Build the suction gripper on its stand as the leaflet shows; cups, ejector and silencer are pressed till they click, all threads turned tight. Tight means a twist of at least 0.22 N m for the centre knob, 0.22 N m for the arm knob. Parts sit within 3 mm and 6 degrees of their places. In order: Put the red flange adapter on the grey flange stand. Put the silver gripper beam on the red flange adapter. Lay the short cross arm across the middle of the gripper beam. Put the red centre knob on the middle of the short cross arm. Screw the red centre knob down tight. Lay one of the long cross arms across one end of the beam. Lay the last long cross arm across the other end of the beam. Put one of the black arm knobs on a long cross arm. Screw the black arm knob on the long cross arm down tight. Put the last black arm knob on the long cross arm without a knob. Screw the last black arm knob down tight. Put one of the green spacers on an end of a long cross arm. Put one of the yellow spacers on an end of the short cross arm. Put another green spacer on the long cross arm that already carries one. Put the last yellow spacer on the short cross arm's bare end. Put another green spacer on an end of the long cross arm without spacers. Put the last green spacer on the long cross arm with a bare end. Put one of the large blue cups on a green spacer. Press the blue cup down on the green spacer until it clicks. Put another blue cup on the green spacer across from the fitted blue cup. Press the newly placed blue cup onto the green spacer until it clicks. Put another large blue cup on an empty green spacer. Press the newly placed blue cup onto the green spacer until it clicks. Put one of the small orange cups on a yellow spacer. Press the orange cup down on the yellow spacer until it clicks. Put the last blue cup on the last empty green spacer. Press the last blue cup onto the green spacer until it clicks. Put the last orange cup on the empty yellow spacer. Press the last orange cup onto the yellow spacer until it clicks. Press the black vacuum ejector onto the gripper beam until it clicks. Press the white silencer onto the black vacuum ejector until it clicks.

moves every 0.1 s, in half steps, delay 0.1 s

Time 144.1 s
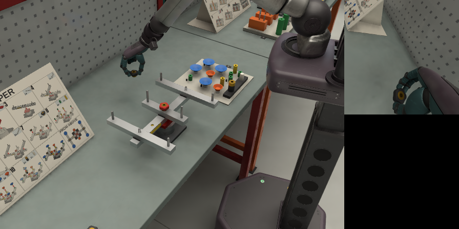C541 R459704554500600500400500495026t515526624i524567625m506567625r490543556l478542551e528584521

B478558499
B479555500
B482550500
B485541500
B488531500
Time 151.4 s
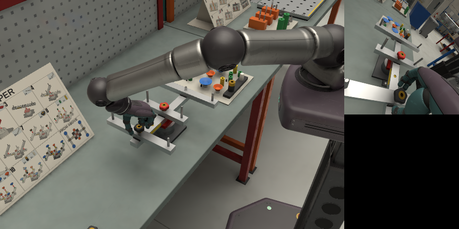C541 R470695461500600500580500560042t514518624i523576625m506575625r490541561l478540555e527604429

R502498500500418500500i500499500r500500502l500500502
R504498498500378500500r500500502
R506496500500358500500
R506496500502348500500r500500502l501500502
R506496500502344500500
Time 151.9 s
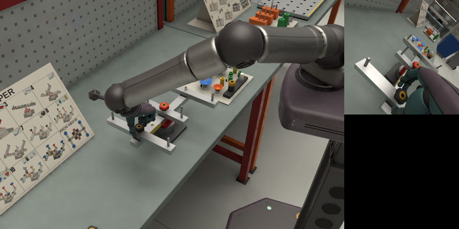C541 R470696461500600499530501595041t515518624i523575625m506575626r490541565l478540558e535596419

R506496498502344500500
R506496498502344500500l500499501
R506498496502344500500r500499500
R506498496500344500500
R508498497500344502500
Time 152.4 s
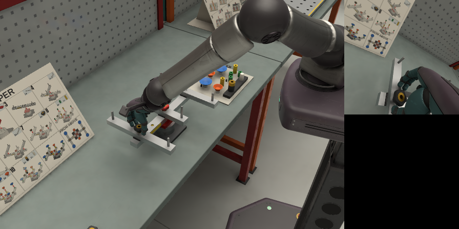C541 R470696462501600501433500574041t515518624i523575625m506575626r490540566l479539560e544579417

R506498498498344502500e465438670
R506496498498352502500
R504494496496360502500e468472684
R504492496496366502500e471498644
R504494498496360502500e468524602
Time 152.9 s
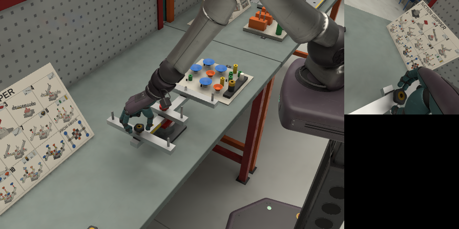C541 R470696461500600502401501483041t515518624i523575625m506575626r490540566l479539560e538569447

R508496503498354500500e459548559
R510500507498348498500t500501500e453568538
R511500509500346496500
R509502509500346496500
R509500509500346496500
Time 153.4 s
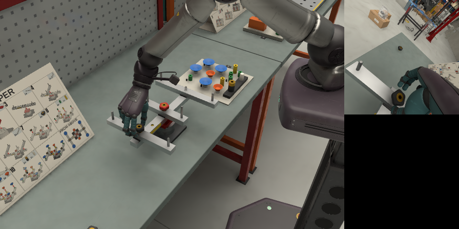C541 R469695460498600500451499413042t515518624i523575625m506575626r490540566l479539560e531577460

R507500511500346496500
R505498510500346498500
R503500508502346498500
R504498504502364498500
R502498502500406498500
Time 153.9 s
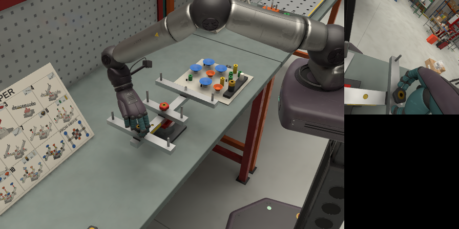C541 R470695461499600500560501420041t515519624i523575625m506575626r490540566l479539560e523595460

hold
R502498504500480498500
hold
hold
hold
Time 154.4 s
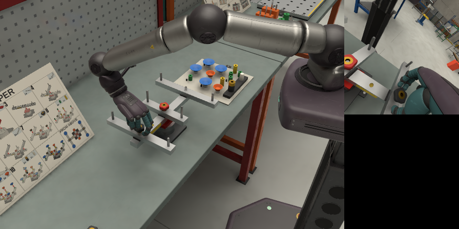C541 R470695461500600500581500442041t515519624i523575625m506575626r490540566l479539560e521602457

R504498500500492500500
R504496498500482502500
R506496496500476502500
R506496496500474502500t500505500i500496500m500494500
R504496498500482500500
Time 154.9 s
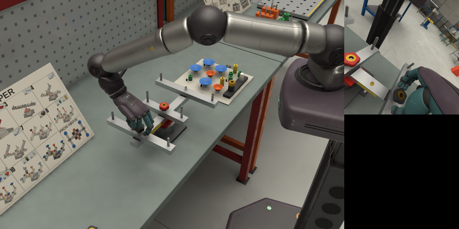C541 R470695461500600500585500448041t515519624i523575625m506575626r490540566l479539560e521603456

R504498500t500505500m500494500
Rt500504500i500496501m500494500
R504498500500498500500t500499500m500494500
Rt500499500i500495500m500494500
Ri500493499m500499499
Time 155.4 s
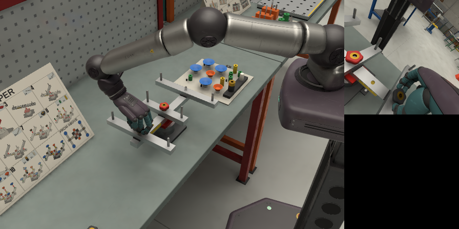C541 R471695461500600500589500455030t515522625i523569626m506566626r490540566l479539560e521603455

Ri500493500
Rt500509498i500496499m500495498r500500499l500501499
Rt501517496i499493498m500490497r500500497l501500497
R502500502500508500500t502524494i498489496m499488496
R502498502500548500500t501516496i499492497m499491497r500500497l501501497e502482526
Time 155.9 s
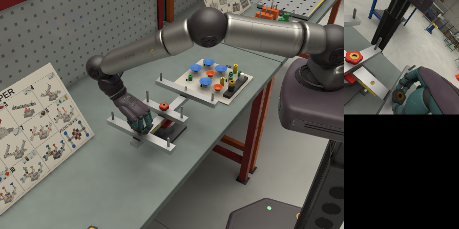C541 R471695460500600500589500455027t515524624i524566626m507564625r490540564l479539558e521603454

R502498502500594500500r500500497l501501497
R502498502500630500500m500492497r500500497
R502498502500648500500t502516496i498491498m500491497r500500497l500500498
R502498502498656500500t502518496m500490497r500500497l500500498
R502498502498660500500t503520495i498490497m500489496l500500498
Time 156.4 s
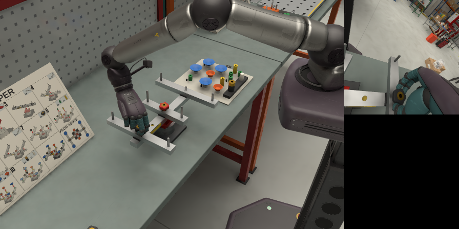C541 R470695460500600500550500413026t514524624i524566625m506564625r490540561l479540555e523595460

R502498502498662500500t503522494i498489497r500501498l500501498e546402502
R504498502500660500500r500501498
R504498502500660500500i499490497m499490496l500501499
R504498502500658500500
R506498502500652500500r499501499l500501499
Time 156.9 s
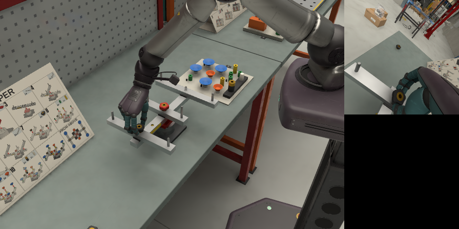C541 R470695461500600500447499415026t515523624i523565625m507563625r490541557l479541552e531576460

R510500503500644498500e539464415
R510500501500640498500e536488368
R510500501500644498500m499491496r500502499e539512333
R508498501502648500500
R508498499502654500500
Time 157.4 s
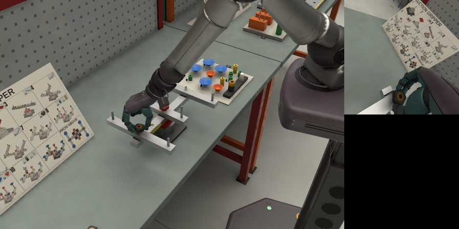C541 R470695461500600499400500509026t514523624i524565625m506563625r490542556l478542551e539569443

R506498498502656500500
R506498496500658502500
R506498494500658502500e498578424
R504498494502658500500
R504498494502658498500
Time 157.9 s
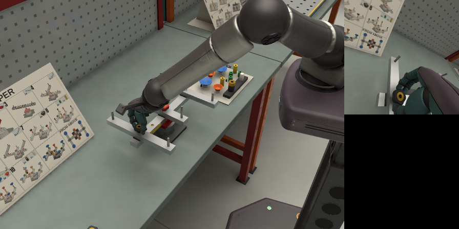C541 R471695462499600499459501591026t515523624i524565625m506563625r490543556l478542551e544580417

R502498494500658498500
R502500494500658498500
R500500494500658498500
R500498494500632498500t502512498i499495499m500495499
R500498496500586498500t500499500i500499500m500499500
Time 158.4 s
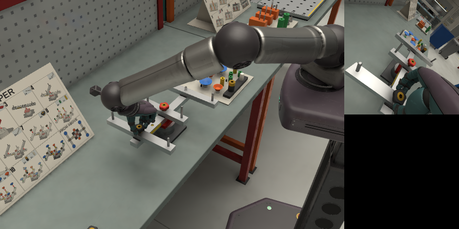C541 R471695461499600500561500579026t514524624i524565625m505564625r490543556l478542551e533597421

Rt500497500i500502500m500501500
Rt501495500i500504500m500503500
Rt501493500i500508500m500510499r500499502l500499501
Rt501496500i499508500m500511499r500497503l501497503
Rt501500500i500505500m501507499r500498506l500499504
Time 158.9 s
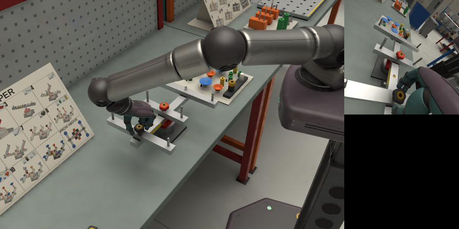C541 R471695461500600500580500560039t514517624i524572626m505571625r490542557l478541551e528603428

Ri500501500m501502500r500499504l500499503
R504498502500476502500m501499500l500501504
R504498502500430502500r500501504l501499504
R504498500500388500500l501499504
R504498500500362500500r500500502
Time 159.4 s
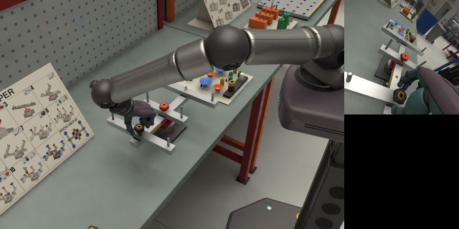C541 R471696461499600500568501574041t515519624i524575626m507575625r490541563l479540558e529601426

R502496500502350500500r500500502
R502496502502346500500r500499501
R504496500502344500500
R504496500502344500500
R504498498502344500500
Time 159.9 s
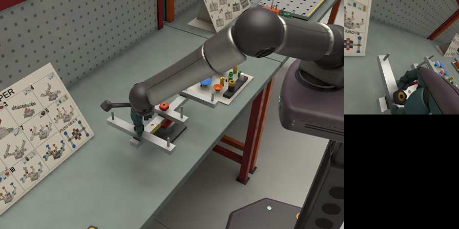C541 R470695461500600499475501597041t515519624i524575626m507575625r490540566l479539559e542586415

R506498498502344502500
R506498496500344502500
R506498496500344502500e466440652
R504496494498348502500e462452678
R504496494498356502500
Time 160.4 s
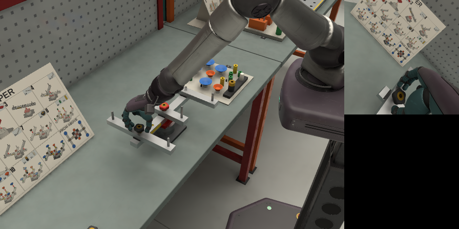C541 R470696462501600501404501526041t515519624i524575626m507575625r490540566l479539559e542572430

R504494494496360502500e469494646
R504494498496358502500
R506496500498354500500
R510500505498350498500e452562546
R510500507500346498500e448578524
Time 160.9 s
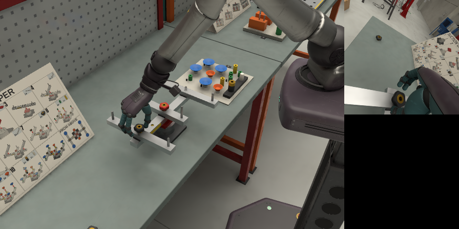C541 R469695460499600501418499443043t516517624i524575626m507575625r490540566l479539559e535571456

R511502507500344496500t498503500
R510500507500344498500
R510500507500346498500t498503500
R507500509500346498500
R508500507502346498500
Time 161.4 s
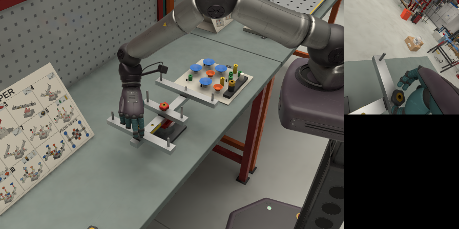C541 R470695460498600500508500400041t515518625i524575626m507575625r490540566l479539559e526587460

R506498506502356498500t501500500
R504498504502396498500
Rt501499500
hold
hold
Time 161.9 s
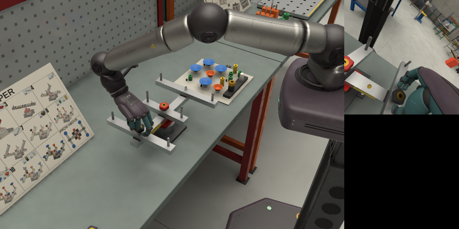C541 R471695460499600500580500440041t515519625i524575626m507575625r490540566l479539559e521601456

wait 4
R504498502
hold
hold
R504498502500498500500
R504498502500486500500
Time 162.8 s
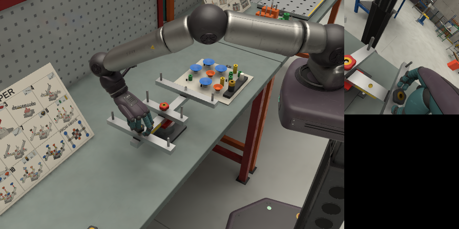C541 R471695461500600500581500442041t515519625i524575626m507575625r490540566l479539559e521602456

R504498500500478500500t500505500i500494500m500496500
R504498500500478500500
Rt500505500i500494500m500496501
Rt500499500i500494500m500496501
Rt500499500i500494500m500495500
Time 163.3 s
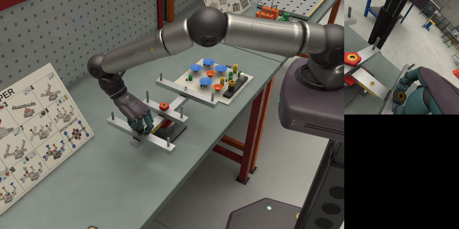C541 R471695461500600500587500450033t515522625i524569626m507571625r490540566l479539559e521603454

Ri500493500m500494500
Ri499499500m500494500
Ri499500499m500494500
Rt500510498i499493498m499497498
Rt501518496i499488497m499494496r500500497l500500498
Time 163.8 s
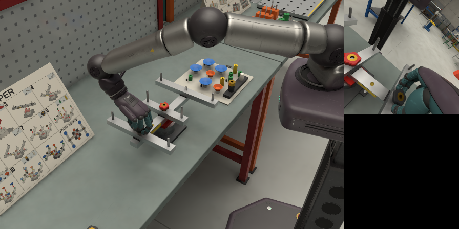C541 R471695461500600500587500451030t515520625i524566626m507565626r490540566l479539559e521603454

R500498502500508500500t502524494i498485496m499490495l501500497
R502498502500548500500t501519495i498488496m500491496r500500497
R502498502500592500500t501521495i498487496r500500497l501501497e511454535
R500498500500630502500t502522494i498486496m500490496r500500497
R500498502498648502500l500500498
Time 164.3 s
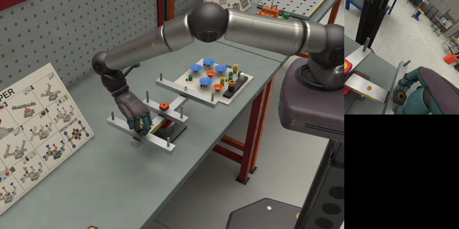C541 R471695461500600500576500435026t514523624i525564626m507566625r490540562l479539556e521601456

R500498502498656500500t504521494i497487496m499489496r500500497l500500498
R500498502498658500500
R500498502498658500500r500501497l500501498
R502498504500658500500
R504498504500658500500
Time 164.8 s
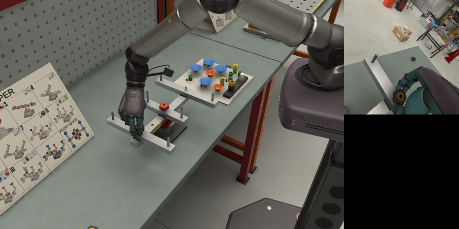C541 R470695460500600500484500401026t515523624i525564626m506565625r490540558l479540553e527583459

R504496506500656500500t502523494m500491496r499501499l500501499
R504496506500652500500
R508498507502646500500
R508498505502642498500m499492497r500502499l500501499e537484385
R510498505502640498500e538510347
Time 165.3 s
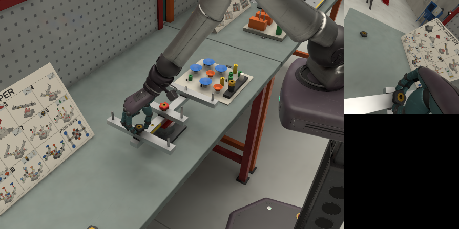C541 R470695461499600499403499474026t515522624i524563626m507564625r490542556l478541551e536570452

R510498505500644498500
R510498503500648500500
R508498503502654500500e536566352
R508498501502656500500e519576385
R506498498502656500500e498582424
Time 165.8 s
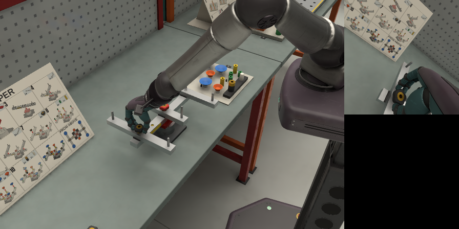C541 R470695461500600499419501559026t515523624i525564626m506565625r490543556l478542551e544574424

R506498498502656500500
R506498496502656498500
R506498496500656498500
R506498496500656498500
R504498496498656498500
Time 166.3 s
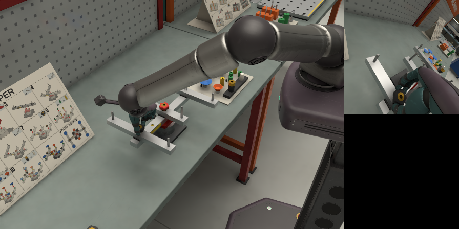C541 R471696462499600500513501599026t514523624i525564626m506565625r490543556l478542551e539591415

R504498496498630498500t502511498i499493498m500495498
R504498496498584496500t501500500i500499500m500499500
R502498498498542498500t500498500i500502500m500502500
R502498498t500496500i500504500m500504500
Rt500493499i500512499m500509499r500499502l500499501
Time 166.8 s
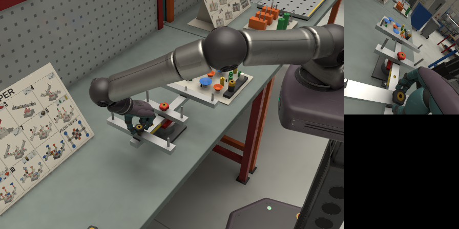C541 R471695461500600500580500561030t514521624i525566626m506567626r490543556l478542551e528603427

Rt500495500i499511499r500496504l501497503
Rt501500500i499507499m500505500r500499505l500499504
Ri499501500r500499503l500499503
R502498502500474500500i499498500r500501505l501499506
R502498502500430500500t500501500
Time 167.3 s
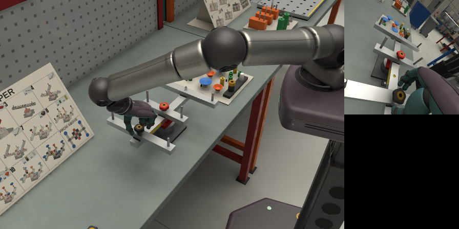C541 R471695461500600500580500560043t515518624i524577625m506575625r490541560l478540554e528603428

R504498502500388500500
R504496502502362500500r500500502
R504496502502350500500
R504496500502346500500r500499501
R504498500502344500500r500499501
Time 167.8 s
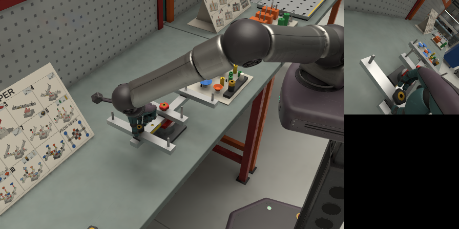C541 R470696461500600499516501599041t515519624i523575625m506575625r490541565l479539559e537593417

R504498498502344500500
R506498498502344502500
R506498498500344502500
R506498496500344502500
R504498496500344502500e465436662
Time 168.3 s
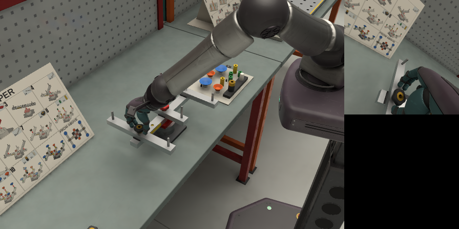C541 R470696462501600500422501563041t515519624i523575625m506575625r490540566l479539559e544577419

R504496494498350502500e463450686
R504494494496358502500
R504492494496364504500e472490656
R504492498496362504500e469516612
R506496498498356502500e463542565
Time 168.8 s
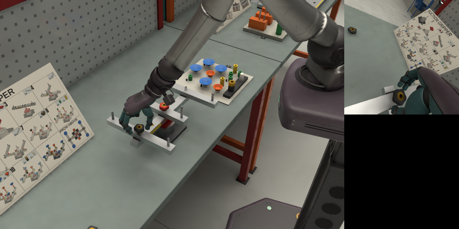C541 R470695461499600501404500471041t515519624i523575625m506575625r490540566l479539559e538568451

R510500501498350498500
R512502505500348496500
R511502509500346496500t499502500
R511500509500346496500t499503500
R509500509500346498500
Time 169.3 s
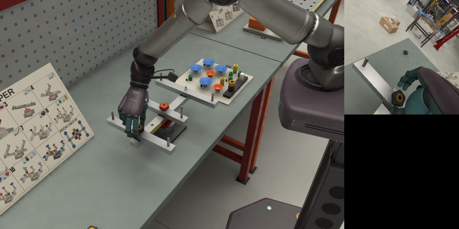C541 R470695460498600500474500403042t515518624i523575625m506575625r490540566l479539559e530579461

R508500507502346498500t500501500
R508500507502344498500
R506498504502352498500
R504498504500392498500
R504498502500438498500
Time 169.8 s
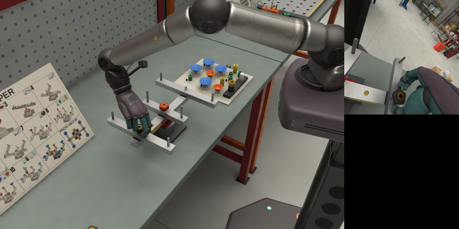C541 R471696461499600500569501428041t515519624i523575625m506575625r490540566l479539559e522597459

R504498504
hold
hold
R502498500
R502498500500498500500
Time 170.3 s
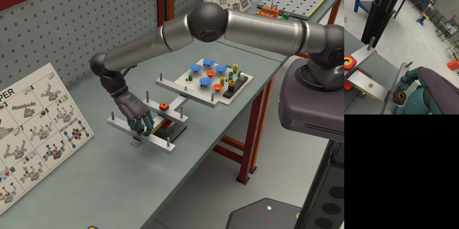C541 R471695461500600500581500442041t515519624i523575625m506575625r490540566l479539559e521601457

R502498500500490500500
R502500500500482500500
R502500500500476500500
R502500498500476500500t500505500i500496500m500495500
R502498500500482500500
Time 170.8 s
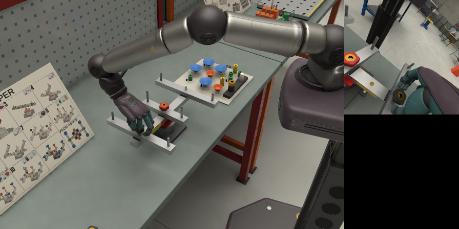C541 R471696461500600500586500449040t515519624i523575625m506575625r490540566l479539559e521603456

Rt500505500i500496500m500495500
Rt500499500i500496500m500495500
Rt500499500i500496500m500495500
Ri500496500m500495500
Ri500495500m500495500
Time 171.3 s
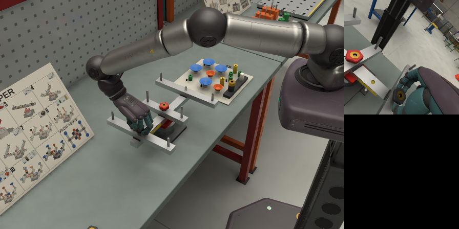C541 R470696461500600500589500455031t515522625i523569625m506567625r490540566l479539559e521604455

Rt500506499i500498500m500498499
Rt501514497i499495498m500495497r500500498l500501498
Rt502521494i499492497m500492496r500500497l500500497
R502498500500508500500t502521494i499490497m500490496l501500497
R504498500500548500500t501521494i499489497m499489496r500500497l501500497
R504498500500594500500t501520495r500500497
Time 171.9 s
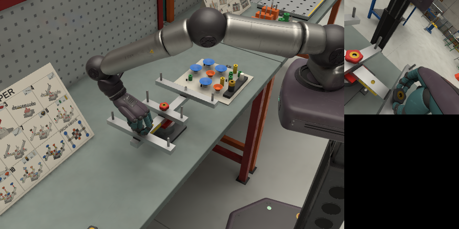C541 R470696461500600500589500454026t515525624i524567625m507566625r490540563l479539557e521604455

R504498502500630500500l500500498e517430541
R502498500500648500500r500500497l500500498
R502496500498656500500
R502496500498658500500t504521494r500501497l500501498
R502496502498660500500
